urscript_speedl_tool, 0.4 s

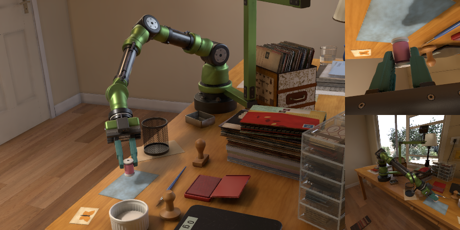R -152 536 1065, 16 65 -74, 98 -1 20, 27. Camera 600, -2 36 93, 100 6 0

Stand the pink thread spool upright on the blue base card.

speedl(in_tool([0.038, -0.006, 0.039, 0.04, -0.02, 0.00]), a=5)
rq_move(253)
